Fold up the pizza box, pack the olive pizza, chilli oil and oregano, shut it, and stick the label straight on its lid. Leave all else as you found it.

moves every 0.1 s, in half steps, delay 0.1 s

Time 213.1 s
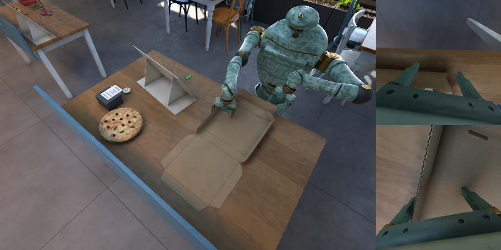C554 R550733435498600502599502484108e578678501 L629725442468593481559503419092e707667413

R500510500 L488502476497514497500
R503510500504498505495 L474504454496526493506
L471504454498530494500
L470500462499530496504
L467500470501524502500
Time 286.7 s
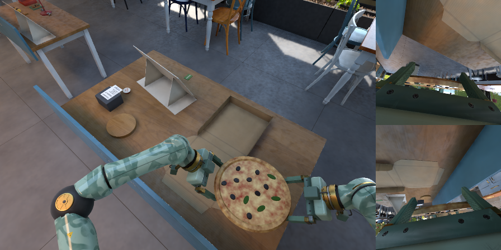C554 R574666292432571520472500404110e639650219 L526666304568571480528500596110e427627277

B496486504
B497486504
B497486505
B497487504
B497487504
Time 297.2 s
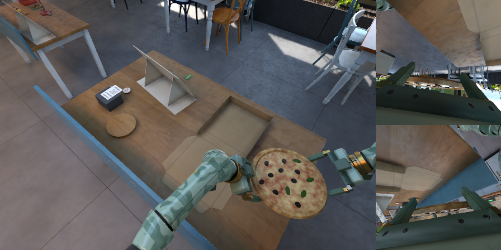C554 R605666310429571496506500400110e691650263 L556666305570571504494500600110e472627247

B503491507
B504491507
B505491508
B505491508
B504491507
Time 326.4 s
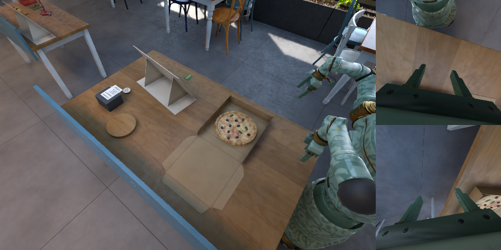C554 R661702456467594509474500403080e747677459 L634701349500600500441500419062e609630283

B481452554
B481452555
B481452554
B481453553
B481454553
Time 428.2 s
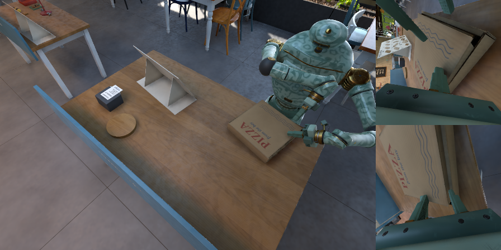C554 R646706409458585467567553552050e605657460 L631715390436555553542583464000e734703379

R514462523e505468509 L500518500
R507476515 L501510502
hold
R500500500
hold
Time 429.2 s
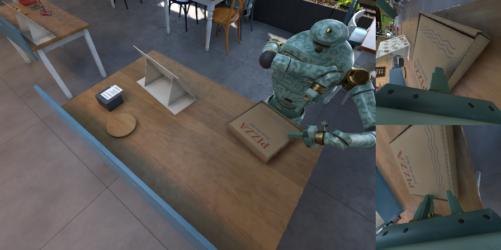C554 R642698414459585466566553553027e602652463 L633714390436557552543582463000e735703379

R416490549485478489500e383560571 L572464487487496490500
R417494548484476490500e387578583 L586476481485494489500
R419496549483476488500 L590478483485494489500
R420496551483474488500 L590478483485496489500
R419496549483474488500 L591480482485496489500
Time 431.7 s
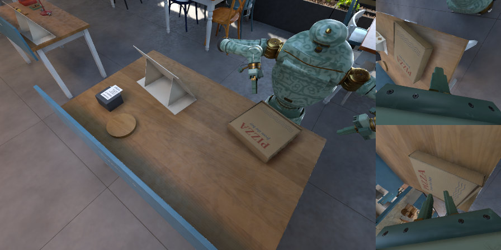C554 R592694443505568427550562561026e559677545 L683699380447581525563557448000e775680389

R500498503e506458516
Re505470512
hold
hold
hold
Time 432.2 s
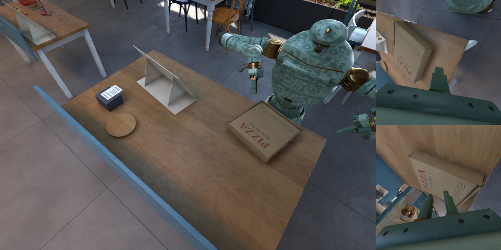C554 R592694444505568427550562561026e560671548 L683699380447581525563557448000e775680389

B500498500
B500494500
B501488500
B502482500
B502477500
B502472499
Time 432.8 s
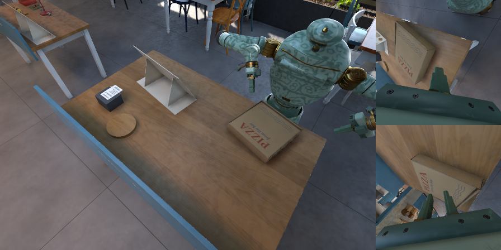C554 R588694446505568427550562561026e555671551 L679699382447581525563557448000e771680392

B503467499
B504462500
B504456500
B504452499
B504448499
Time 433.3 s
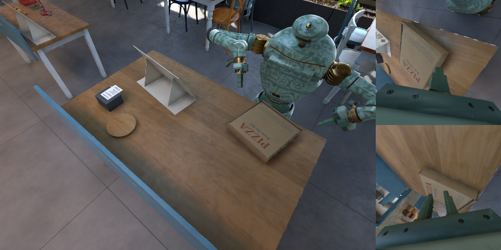C554 R572694458505569427550561561026e539671562 L662699393447581525563557448000e754680403

B505444499
B506441499
B506437499
B506434499
B506432499
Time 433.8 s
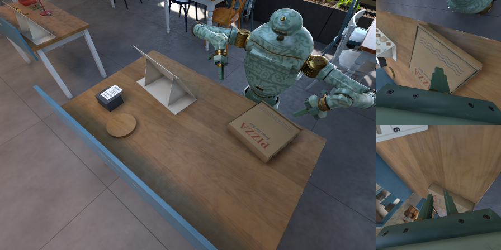C554 R545694476505569427550561561026e513671580 L635699412447581526563557448000e728680421

B506431499
B506429499
B506429499
B506428499
B506427499
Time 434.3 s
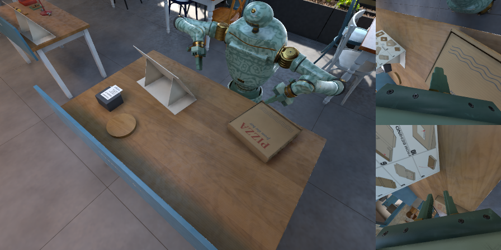C554 R510694501504568427550561561026e475671608 L600699436448581526563557447000e688680448

B506429499
B506429499
B506431499
B506432499
B506434499
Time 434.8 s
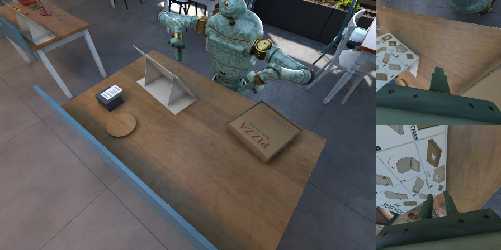C554 R477694525504568427550561561026e443671631 L567699459448581526563557447000e656680470

B506436499
B505440499
B505443499
B505447499
B505451499
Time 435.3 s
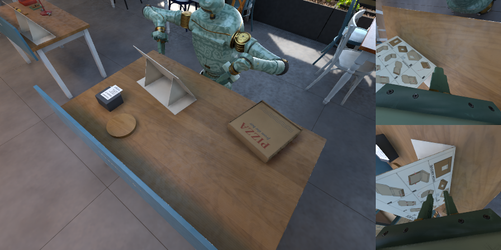C554 R449694545504568427551562560026e416671651 L538699479448581526562557447000e629680489

B504455499
B503460500
B503465500
B503469499
R500500500 B502475499
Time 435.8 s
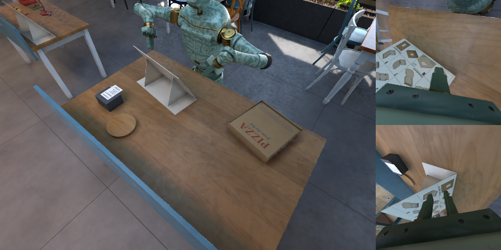C554 R430694558504568427551562560026e399671664 L520699492448581526562557447000e611680501

B502481500
B501486500
B501492500
hold
hold
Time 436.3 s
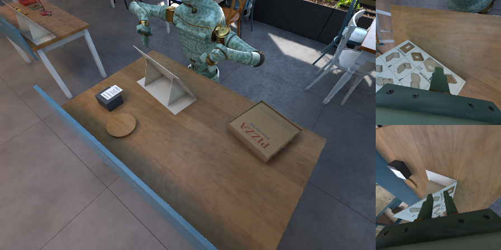C554 R423694563504568427551562560026e393671667 L513699497448581526562557446000e605680505

hold
hold
hold
hold
R471502467486500512500
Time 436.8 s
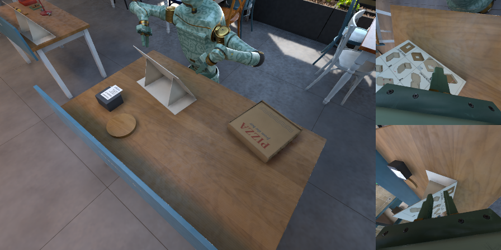C554 R424694563504568427551561560026e393671667 L513699497448581526562557447000e605680505

R441506432470500523500
R434508420467500526500
R436506420468500527500
R441508419473502524500
R448510418478502517500
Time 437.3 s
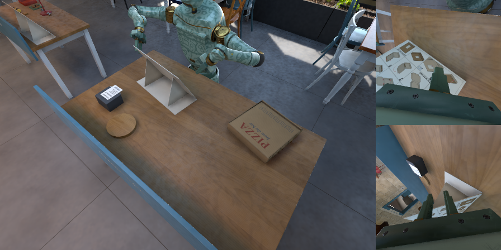C554 R408696544491548413535583543026e391680658 L513699497448581526562557447000e605680505

R452510414482500513500e496524440
R455512412486500512500e498518433
R459512413489500509500
R464512412491500508500
R477510409491502508500
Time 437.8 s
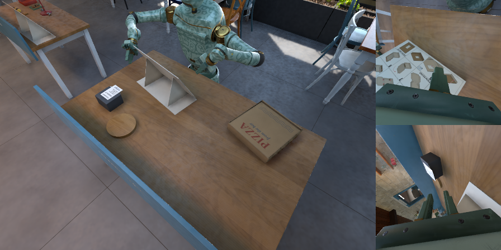C554 R397699522487537408527591532026e391684644 L513699497448581526562557447000e605680505

R491508407491502505500
R504506407493500504500
R511506411494500505500
R510502447
R504498483
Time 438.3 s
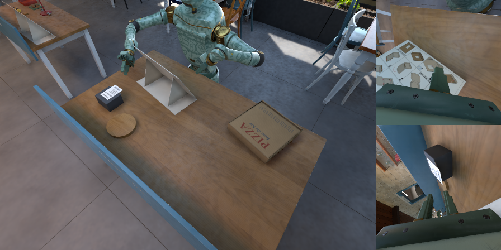C554 R395703495486530406522594526026e397689619 L513699497448581526562557447000e605680505

hold
hold
hold
hold
R494518481492498507500
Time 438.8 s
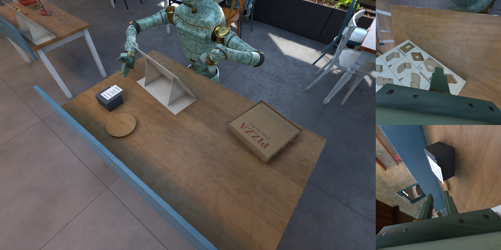C554 R395703495485530406522594526026e397690619 L513699497448581526562557447000e605680505

R489536462484496512500
R486540459484496512500
R484528463489496509500
R481516469494498505500
R479508470
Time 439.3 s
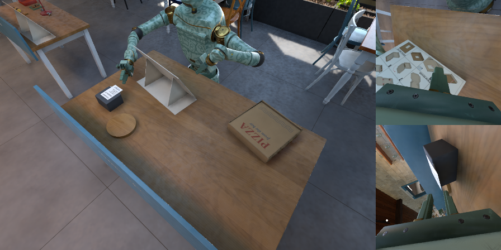C554 R391711486487519403513598517026e403697610 L513699497448581526562557447000e605680505

R477504470
R476502473
R485498486
R495498497
hold
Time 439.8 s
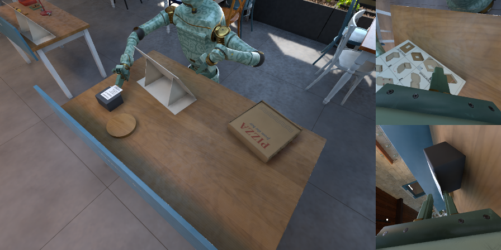C554 R386712479487518403513598516026e406692603 L513699497448581526562557447000e605680505

hold
R501498502500500500474
hold
hold
hold
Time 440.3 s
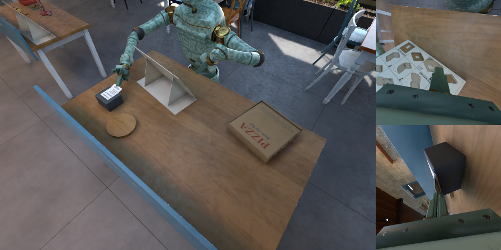C554 R387712479487518403513598516000e406692604 L513699497448581526562557447000e605680505

hold
hold
hold
hold
R501480504
R502460511
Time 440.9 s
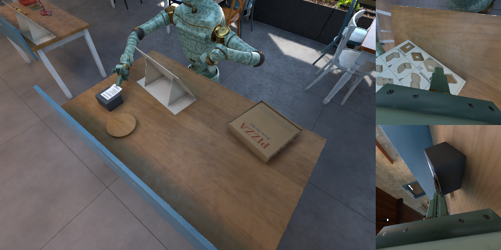C554 R387712479486518403513598516000e405692604 L513699497448581526562557447000e605680505

R499444530506500498500
R494440548509500495500
R491450566508500493500
R488462581508500493500
R488474593506500495500
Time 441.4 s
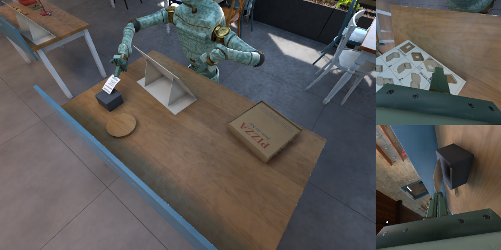C554 R385698491487523404517596521000e396678619 L513699497448581526562557447000e605680505

R490482596
R495486595503498497500
R502488594505498496500
R519488592
R536492588503500497500
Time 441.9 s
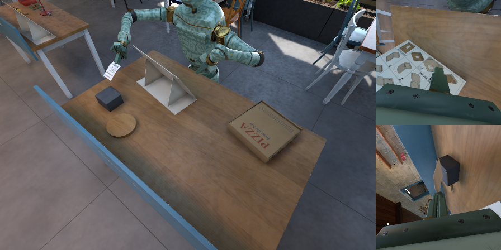C554 R384693517487527405519595524000e391675644 L513699497448581526562557447000e605680505

R546496584
R552496585503498497500
R555496585503498497500
R551496577
R532498546502500499500
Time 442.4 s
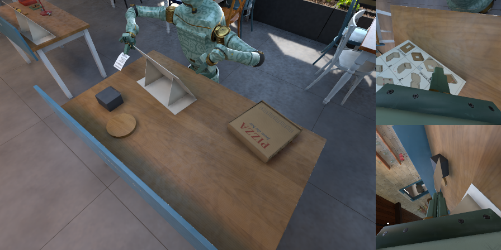C554 R396692540488529405521594526000e393677666 L513699497448581526562557447000e605680505

R513498515
R503500500
hold
hold
B493501500
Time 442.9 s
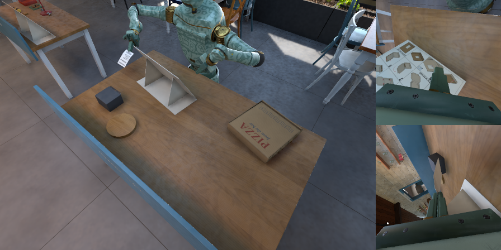C554 R399692544488530405521594527000e393677667 L513699497448581526562557447000e605680505

B482504500
B470507500
B459509501
B451511501
B445512500
